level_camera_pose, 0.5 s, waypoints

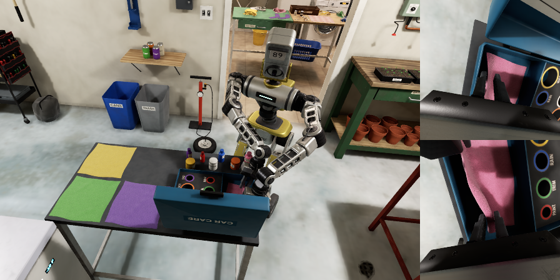R 204 989 812, -32 92 -21, -95 -31 10, 19. L 210 993 663, -24 95 -22, -97 -22 10, 17. Base. Camera 1040, 2 65 76, 100 -4 0
R551747453468592479405469510019 L553748416476595478403478510017 B500500500

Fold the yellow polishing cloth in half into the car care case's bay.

R554734456474594479403476510028 L555736419479595478402480510026
